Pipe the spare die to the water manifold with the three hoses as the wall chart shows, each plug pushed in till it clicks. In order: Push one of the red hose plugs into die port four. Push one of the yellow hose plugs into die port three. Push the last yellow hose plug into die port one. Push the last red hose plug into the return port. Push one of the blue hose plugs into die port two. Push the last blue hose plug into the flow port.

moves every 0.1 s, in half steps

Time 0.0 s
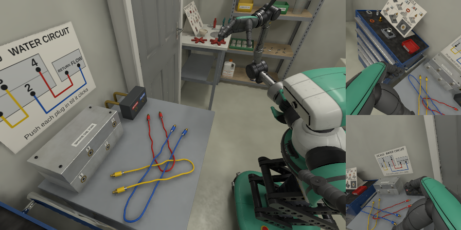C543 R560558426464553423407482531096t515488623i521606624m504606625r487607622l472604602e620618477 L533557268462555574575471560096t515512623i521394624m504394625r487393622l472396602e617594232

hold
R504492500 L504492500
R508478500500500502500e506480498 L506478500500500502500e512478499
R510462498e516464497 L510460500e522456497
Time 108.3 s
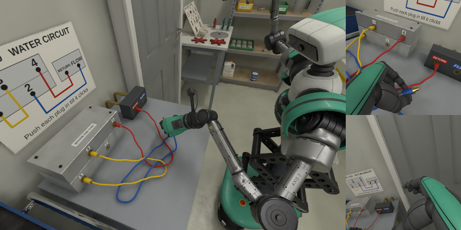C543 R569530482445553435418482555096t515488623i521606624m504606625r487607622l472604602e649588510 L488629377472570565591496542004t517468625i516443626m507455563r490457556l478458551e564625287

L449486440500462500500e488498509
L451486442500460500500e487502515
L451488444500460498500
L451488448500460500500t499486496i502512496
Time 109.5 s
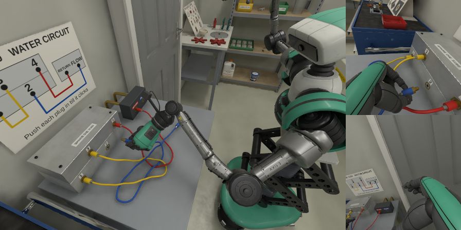C543 R569530482445553435418482555096t515488623i521606624m504606625r487607622l472604602e649587510 L453626350434570527531493595004t517468624i516443625m507455563r490457556l478458551e550627308

L440534495500494492500t500475490i504523489
L448540499499498490500
L462540500500500492500
L478530499
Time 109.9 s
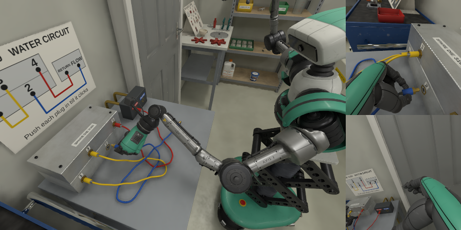C543 R569530482445553435418482555096t515488623i521606624m504606625r487607622l472604602e649588510 L442634349438575525527491596003t516467624i519443625m507455563r490457556l478458551e545625316

L490518499
Lt502483494i500517493
Lt503489497i499511496
hold
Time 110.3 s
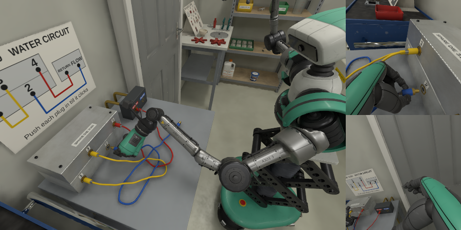C543 R569530482445553435418482555096t515488623i521606624m504606625r487607622l472604602e649588510 L441637349438575525527491596004t515468624i517443625m507455563r490457556l478458551e545625317

Li501511496
hold
hold
hold
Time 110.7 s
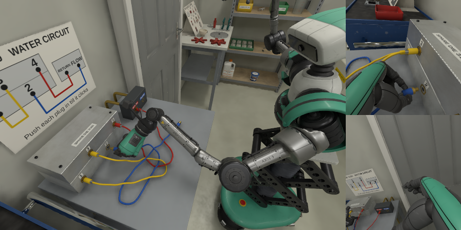C543 R569530482445553435418482555096t515488623i521606624m504606625r487607622l472604602e649588510 L441637349438575525528491596004t517468625i516443625m507455563r490457556l478458551e546625317

hold
hold
hold
hold
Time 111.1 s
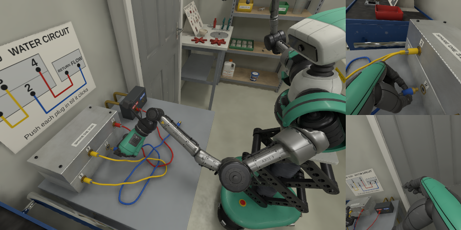C543 R569530482445553435418482555096t515488623i521606624m504606625r487607622l472604602e649588510 L441637349438575525528491596004t517468625i516443625m507455563r490457556l478458551e546625317

hold
Lt499487496
hold
hold
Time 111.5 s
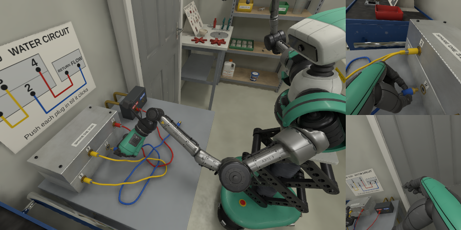C543 R569530482445553435418482555096t515488623i521606624m504606625r487607622l472604602e649588510 L441637349438575525528491596004t517468624i516443625m507455563r490457556l478458551e546625317

hold
hold
hold
hold
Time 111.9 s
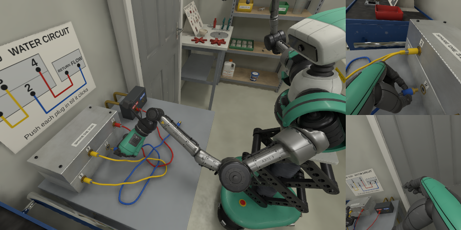C543 R569530482445553435418482555096t515488623i521606624m504606625r487607622l472604602e649588510 L441637349438575525528491596004t516468624i516443625m507455563r490457556l478458551e546625317

hold
hold
hold
hold
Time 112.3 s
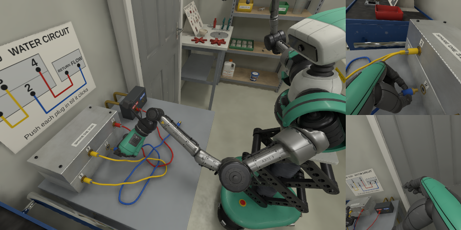C543 R569530482445553435418482555096t515488623i521606624m504606625r487607622l472604602e649588510 L441637349438575525528491596004t516468624i516443625m507455563r490457556l478458551e546625317

hold
hold
hold
hold
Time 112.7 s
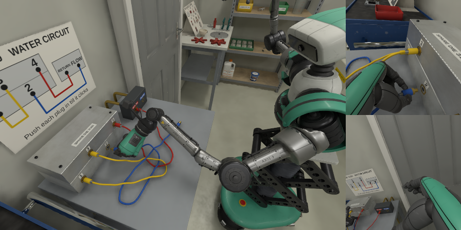C543 R569530482445553435418482555096t515488623i521606624m504606625r487607622l472604602e649588510 L441637349438575525528491596004t516468624i516443625m507455563r490457556l478458551e546625317

hold
hold
hold
hold
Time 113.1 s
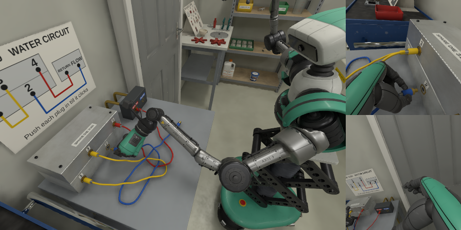C543 R569530482445553435418482555096t515488623i521606624m504606625r487607622l472604602e649588510 L441637349438575525528491596004t516468624i516443625m507455563r490457556l478458551e546625317

hold
hold
hold
hold
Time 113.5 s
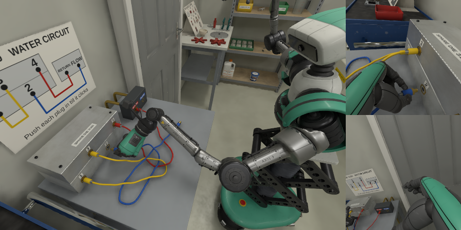C543 R569530482445553435418482555096t515488623i521606624m504606625r487607622l472604602e649588510 L441637349438575525528491596003t516468624i516443625m507455563r490457556l478458551e546625317

hold
hold
hold
hold
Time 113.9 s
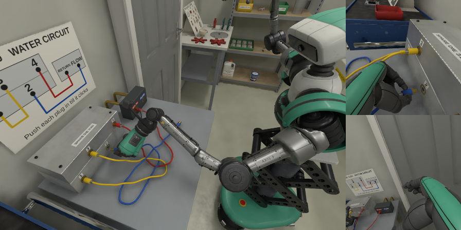C543 R569530482445553435418482555096t515488623i521606624m504606625r487607622l472604602e649588510 L441637349438575525528491596003t516467624i516443625m507455563r490457556l478458551e546625317

hold
hold
hold
hold
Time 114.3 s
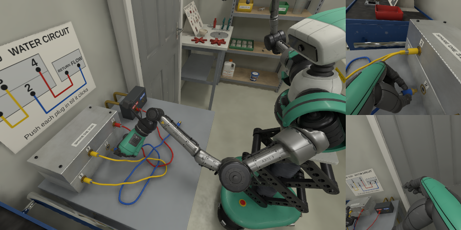C543 R569530482445553435418482555096t515488623i521606624m504606625r487607622l472604602e649588510 L441637349438575525528491596003t516467624i516443625m507455563r490457556l478458551e546625317

hold
hold
hold
hold
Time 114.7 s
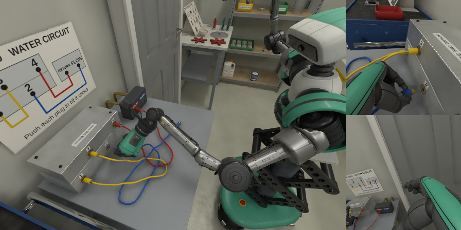C543 R569530482445553435418482555096t515488623i521606624m504606625r487607622l472604602e649588510 L441637349438575525528491596002t516467624i516444625m507455563r490457556l478458551e546625317

hold
hold
hold
Lt500505502i499494502m500501505r500502504l501502504
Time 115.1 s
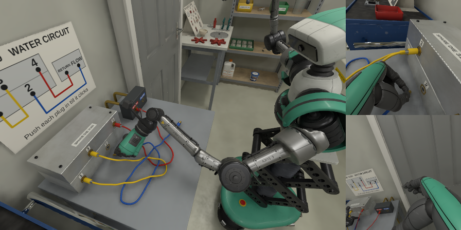C543 R569530482445553435418482555096t515488623i521606624m504606625r487607622l472604602e649588510 L441637349438575525528491596000t516461622i517449623m507455563r490457556l478458551e546625317

Lt499501502i499498502m499501512r500503510l501503509
hold
Lt500497501i500503501l500501505
Lt500499500i500501500
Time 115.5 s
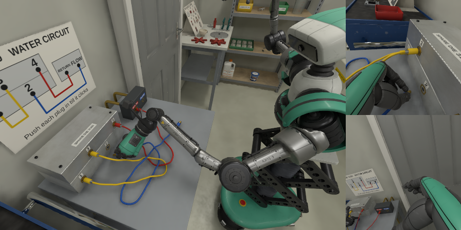C543 R569530482445553435418482555096t515488623i521606624m504606625r487607622l472604602e649588510 L441637349438575525528491596000t515462624i516447626m506456574r490460566l479461560e546625317

L500500500500496494500t500507500i499491500
L500498500499490488500t500513500i499485500
L500498502501484484500t500513500i499484500
L500498502501480480500i499490500
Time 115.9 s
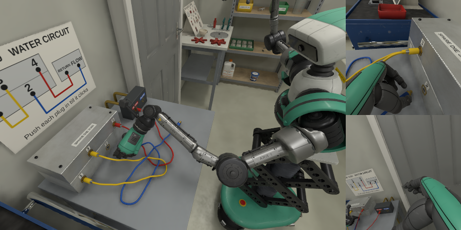C543 R569530481445553435418482555096t515488623i521606624m504606625r487607622l472604602e649588510 L441637349442579521521489597011t515472625i516435626m506456575r490460566l479461560e543623321

L500498502501478478500
L502496500501478478500
L502498500501480480500
L500498500499484484500
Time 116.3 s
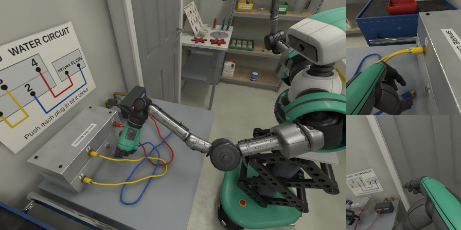C543 R569530482445553435418482555096t515488623i521606624m504606625r487607622l472604602e649588510 L442637349452587514504486599017t515475624i515431626m506456575r490460566l479461560e539616331

L500498500500490490500
hold
hold
hold
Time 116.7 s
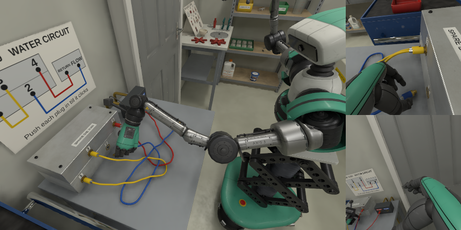C543 R569530482445553435418482555096t515488623i521606624m504606625r487607622l472604602e649588510 L442637349456589512499486599017t515475624i515431626m506456575r490460566l479461560e538613334

L502508504498498500500t500499500i500501500
L504516506498496500500
L504522506498496500500
L504520504
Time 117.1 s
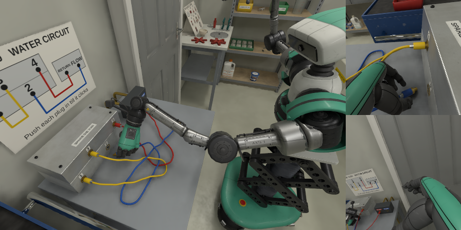C543 R569530482445553435418482555096t515488623i521606624m504606625r487607622l472604602e649588510 L442640350455589510497488599015t515474624i515432626m506456575r490460566l479461560e538614335

L504516504498498500500
L502510502
hold
L500502500
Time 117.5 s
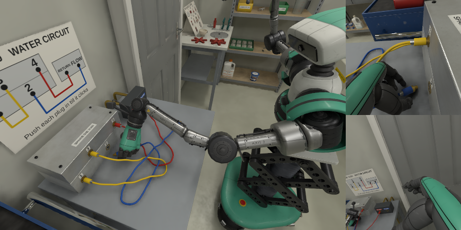C543 R569530482445553435418482555096t515488623i521606624m504606625r487607622l472604602e649588510 L443642350455589509496488599015t515474624i515432626m506456575r490460566l479461560e538615336

hold
hold
hold
L498498500501500488500
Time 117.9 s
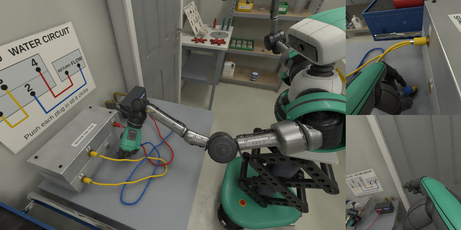C543 R569530482445553435418482555096t515488623i521606624m504606625r487607622l472604602e649588510 L443642350456589509496488599015t515474624i515432626m506456575r490460566l479461560e538615336

L498496500501500480500
L498496502501500484500
hold
hold
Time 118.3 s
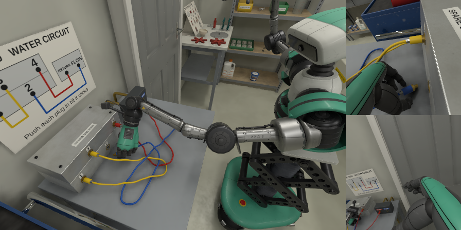C543 R569530482445553435418482555096t515488623i521606624m504606625r487607622l472604602e649588510 L442642350465593509495488599015t515474624i515432626m506456575r490460566l479461560e537608341

hold
hold
Lt500497500i500503500
Lt500495500i500505500
Lt500495500i500505500
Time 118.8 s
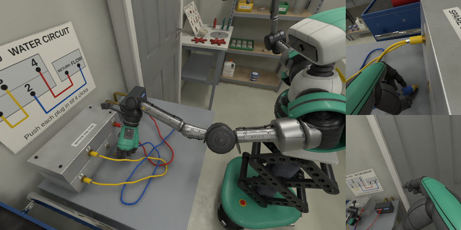C543 R569530482445553435418482555096t515488623i521606624m504606625r487607622l472604602e649588510 L442642350465593509495488599012t515472624i515434626m506456575r490460566l479461560e537609341

Lt500495500i500506500
Lt500496500i500506500
Lt500496500i501506500
Lt500499499i500502499
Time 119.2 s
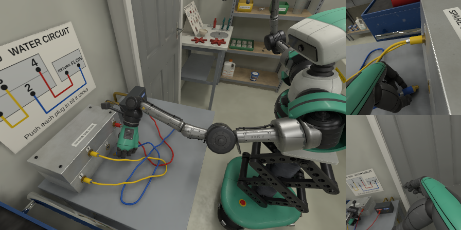C543 R569530482445553435418482555096t515488623i521606624m504606625r487607622l472604602e649588510 L442642350465593509495488599005t515468625i515440626m506456575r490460566l479461560e537609341

Lt501491497i502509497m500500498r500500499l500500499
Lt502482494i503517493m500500497r500500497l501500497
Lt502477492i504522491
Lt502478492m500500497r500500497
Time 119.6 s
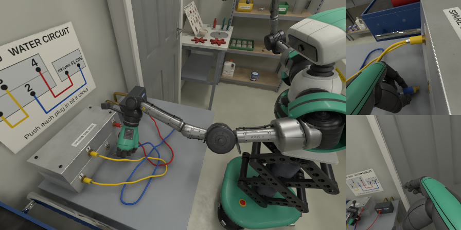C543 R569530482445553435418482555096t515488623i521606624m504606625r487607622l472604602e649588510 L442642350465593509495488599003t515466624i518441625m506456572r490460564l479461557e537609341

Lm500500497r500500497l501500497
Lt504479492i497521490m500500497
Lt507479492m500500497r500500497
L500498498500502502500t506479492i495520491m500500497r500500497l500500498
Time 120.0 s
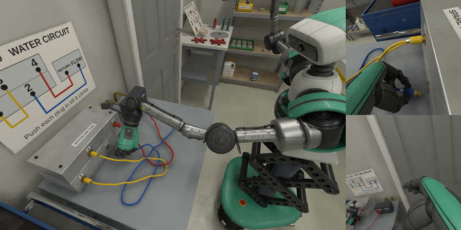C543 R569530482445553435418482555096t515488623i521606624m504606625r487607622l472604602e649588510 L442642350465593509495488599000t512464623i527445625m506456569r490460561l480461555e537609341

L500490498500506506500
L500484496501512510500m500500497r500499497l500499498
L500484496499518518500
L500490494499524522500i501523490m501500497l500499499
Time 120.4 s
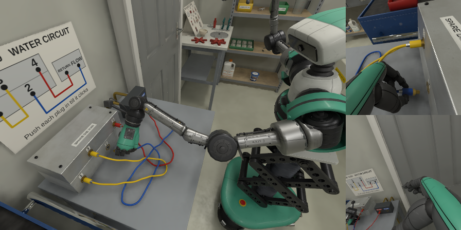C543 R569530482445553435418482555096t515488623i521606624m504606625r487607622l472604602e649588510 L442640350458590512503488599001t510465623i519442626m506456565r491459557l479460552e538614335

L500494496499528524500e521544431
L498496496499528526500m500499498r499499499l500499499
L498498496501528526500
L498496496501526526500t504478492r499499499l500499499
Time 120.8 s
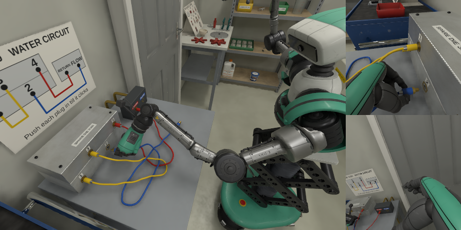C543 R569530482445553435418482555096t515488623i521606624m504606625r487607622l472604602e649588510 L441639349446582521525491596002t513466624i516441626m506455563r490459556l479459551e543623321

L498496496501522522500
L498498498501518516500
L498500498500510508500t502477491r500498500
hold
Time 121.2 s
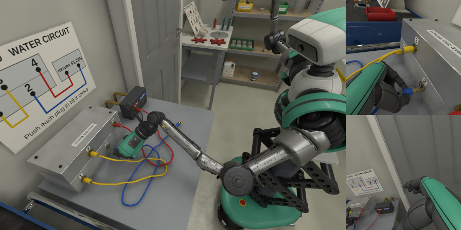C543 R569530481445553435418482555096t515488623i521606624m504606625r487607622l472604602e649588510 L440638349440575529538495592003t512466624i516442625m506455563r490458556l478459551e547626314

hold
hold
hold
hold
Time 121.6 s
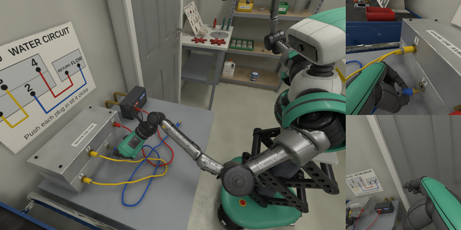C543 R569530482445553435418482555096t515488623i521606624m504606625r487607622l472604602e649588510 L440638349440575529538495592003t511466624i516442625m506455563r490457556l478459551e547626314

hold
hold
hold
hold
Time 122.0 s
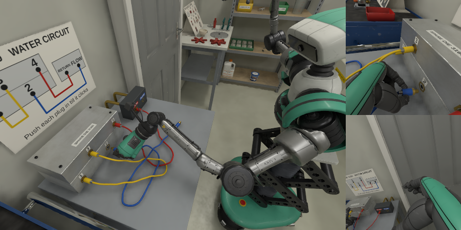C543 R569530482445553435418482555096t515488623i521606624m504606625r487607622l472604602e649588510 L440638349440575529538495592002t510466624i516442625m506455563r490457556l478459551e547626314

hold
L496498496500500506500
L492496494502500510500t503478492
L490496495505500514500
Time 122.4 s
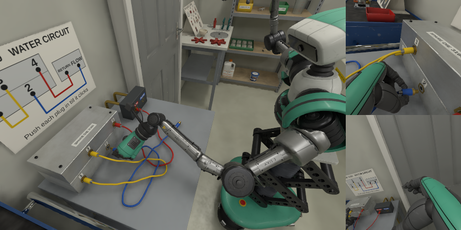C543 R569530482445553435418482555096t515488623i521606624m504606625r487607622l472604602e649588510 L439638349437572529538495592002t510466624i516442625m506455563r490457556l478459551e547626313

L488498497505500514500
L490500501
L492500502502500504500
L494500502t509477492
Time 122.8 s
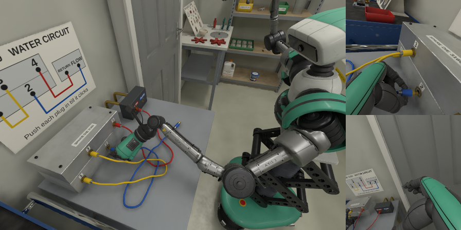C543 R569530482445553435418482555096t515488623i521606624m504606625r487607622l472604602e649588510 L437637349433568531538496592002t507466623i516443625m506455562r490457556l478459551e548627313

L494498502
L494498502
L492500504
hold
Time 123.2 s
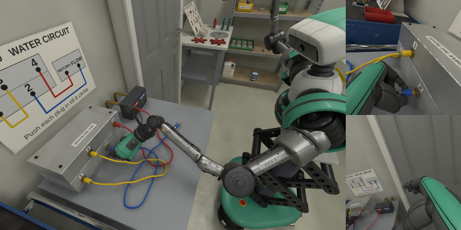C543 R569530481445553435418482555096t515488623i521606624m504606625r487607622l472604602e649588510 L436637349433567531538495592002t508466624i516443625m506455562r490457556l478459551e548627314

hold
hold
L498502508500490502500t509473490i505525488
L499502512502478504500t510471488i506528486
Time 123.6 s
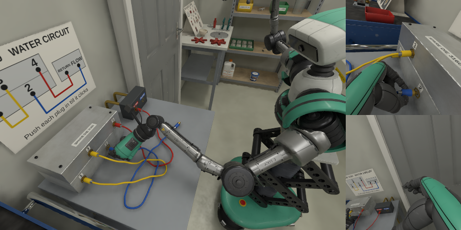C543 R569530481445553435418482555096t515488623i521606624m504606625r487607622l472604602e649588510 L436637349432567529535496593002t508466624i516443625m506455562r490457556l478459551e547627315

L499502516502474504500t510470488
L497504516502474504500
L495502512500484502500
L494502508500494500500
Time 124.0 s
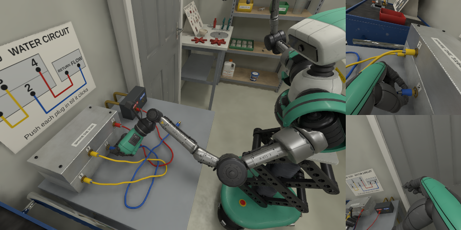C543 R569530482445553435418482555096t515488623i521606624m504606625r487607622l472604602e649588510 L436637351426565518520495598002t508466624i516443625m506455562r490457556l478459551e545627322

hold
L494502504
hold
hold
hold
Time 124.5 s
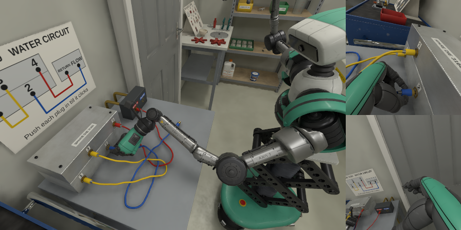C543 R569530481445553435418482555096t515488623i521606624m504606625r487607622l472604602e649588510 L436637351426565517519495598002t508466624i516443625m506455562r490457556l478459551e545627323

L490500506t511466485i507532483
L489500511t511464483i507535481
L485500511t511463482i507535480
L483502513
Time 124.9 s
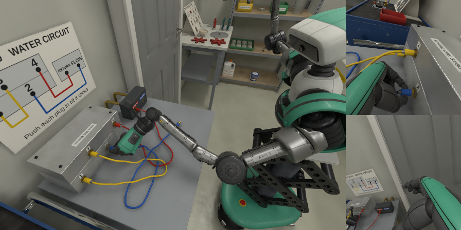C543 R570530481445553435418482555096t515488623i521606624m504606625r487607622l472604602e649588510 L435637351426565517518495598001t507464623i516442626m506455562r490457556l478459551e545626324

L481502513i507536479
L479502513
L481504513
hold
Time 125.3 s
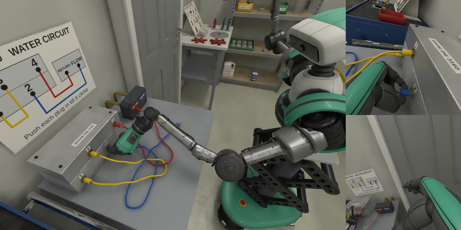C543 R570530481445553435418482555096t515488623i521606624m504606625r487607622l472604602e649588510 L434637351426566517518495598000t504463622i516443625m506455562r490457556l478459551e544625325

L494504506e500494496
L500502502e501498488
L504502502
L506502502
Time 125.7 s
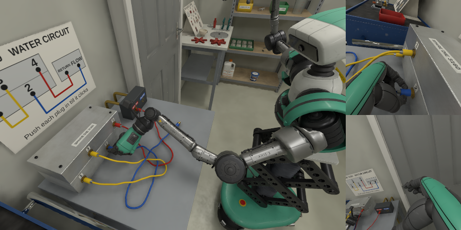C543 R569530481445553435418482555096t515488623i521606624m504606625r487607622l472604602e649588510 L435637351426565517519495598000t506464623i517443625m506455562r490457556l478459551e544626323

hold
hold
hold
hold
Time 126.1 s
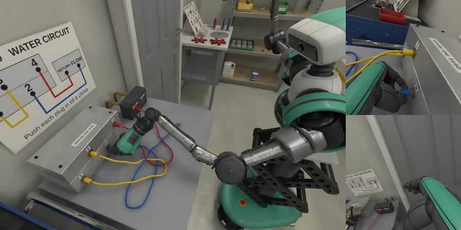C543 R569530482445553435418482555096t515488623i521606624m504606625r487607622l472604602e649588510 L435637351426565517519495598001t506464623i517443625m506455562r490457556l478459551e544626323

Lt513465483i506535480
L500500504t511476491i504524489m500500502r500501502l500501501
L500498504t509498499i500502497m500502507r500502506l501501503
L502496502t509512501i499487500m500501508r500503508l501502507
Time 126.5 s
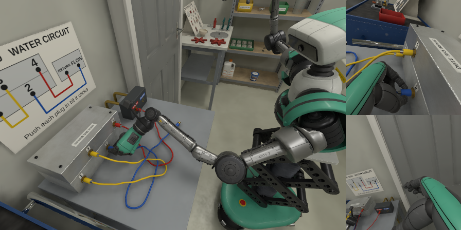C543 R569530481445553435418482555096t515488623i521606624m504606625r487607622l472604602e649588510 L435637351426565518519495598002t507466623i516443625m506456565r490458558l478459552e544626323

L504486500t509513501i499485500r500501504l501502507
L510474494t506513501i499485501r500500502l500501506
L515462489t501506500i499494500m500500502r500500502
L519456485500502500500t500501500i499500500m500500502
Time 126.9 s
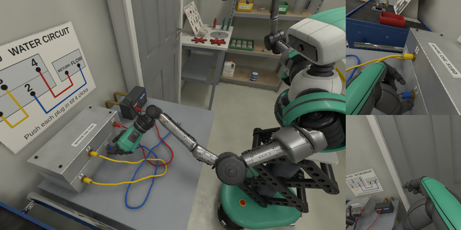C543 R569530482445553435418482555096t515488623i521606624m504606625r487607622l472604602e649588510 L437632351426565518519495598023t516479624i515427625m506456571r490459564l479461559e544625322

L523456479500516500500t499499500i500502500m500500502
L525462475498530498500t499499500m500500502r500501501
L527470475498538496500m500500502e526494421
L527476479498540496500
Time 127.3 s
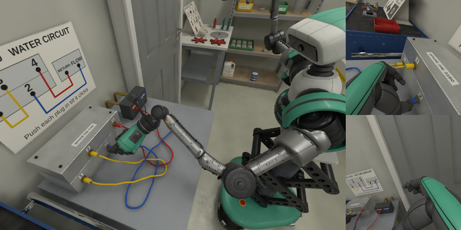C543 R569530482445553435418482555096t515488623i521606624m504606625r487607622l472604602e649588510 L442625346431566530536496593021t515478624i515428625m506456573r490460566l479461560e548625310

L527482485498540498500
L527484489498540498500
L528488493498540498500
L528488497498540498500
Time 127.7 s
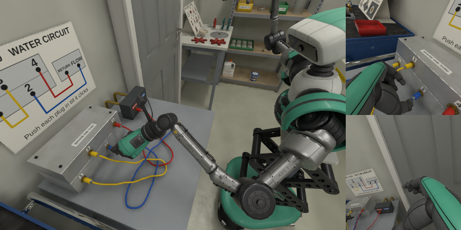C543 R569530482445553435418482555096t515488623i521606624m504606625r487607622l472604602e649588510 L448621345443568547561496579021t515478624i515428625m506456574r490460566l479461560e554622296

L530490498498540498500
L530492500498540498500e530474452
L530496504496540498500e528474457
L530496508496538500500e524476465
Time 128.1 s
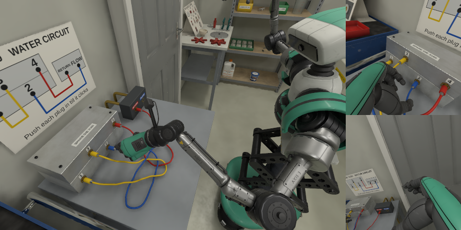C543 R569530481445553435418482555096t515488623i521606624m504606625r487607622l472604602e649588510 L456620346462570560583498556021t515478624i515428625m506456574r490460566l479461560e562617285

L531498510498538498500
L531498512498540498500
L533500516496540500500
L535502520496540500500
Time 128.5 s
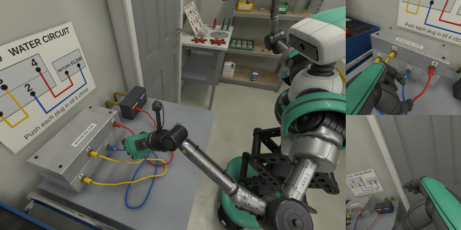C543 R569530482445553435418482555096t515488623i521606624m504606625r487607622l472604602e650587510 L462620349478571566594498534021t515478624i515428625m506456574r490460566l479461560e564614281

L535502524498540500500
L537504526498540500500
L537504528496540500500
L538506530496540500500
